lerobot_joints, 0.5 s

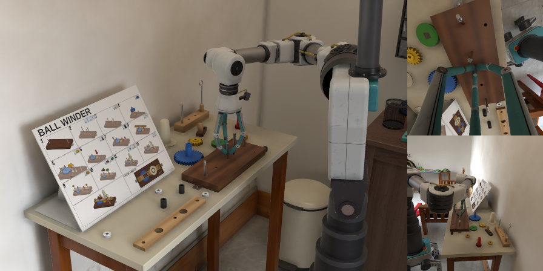R joints 69 69 -67 123 -98 94 116, 391 -257 56, -1 0 -100, -43 90 0, 4, tips 0 -7 199, 8 4 200, -7 4 200. Torso joints 302. Base. Camera 63 1324 869, 23 -88 -43, -97 -25 1
{"j1.pos": 68.9, "j2.pos": 69.2, "j3.pos": -67.3, "j4.pos": 122.8, "j5.pos": -98.1, "j6.pos": 94.1, "j7.pos": 116.1, "grip.pos": 2, "thumb_x.pos": 0.0, "thumb_y.pos": -7.4, "thumb_z.pos": 199.3, "index_x.pos": 8.0, "index_y.pos": 4.2, "index_z.pos": 199.6, "middle_x.pos": -7.4, "middle_y.pos": 4.1, "middle_z.pos": 199.7, "t1.pos": 301.8, "forward.pos": 0.0, "left.pos": 0.0, "turn_left.pos": 0.0}

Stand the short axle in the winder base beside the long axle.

{"j1.pos": 67.7, "j2.pos": 69.3, "j3.pos": -67.9, "j4.pos": 122.7, "j5.pos": -99.3, "j6.pos": 92.8, "j7.pos": 116.0, "grip.pos": 0, "thumb_x.pos": 0.0, "thumb_y.pos": -2.6, "thumb_z.pos": 198.2, "index_x.pos": 0.2, "index_y.pos": 1.0, "index_z.pos": 196.8, "middle_x.pos": 0.7, "middle_y.pos": -0.5, "middle_z.pos": 196.6, "t1.pos": 301.8, "forward.pos": -0.1, "left.pos": 0.0, "turn_left.pos": 0.0}
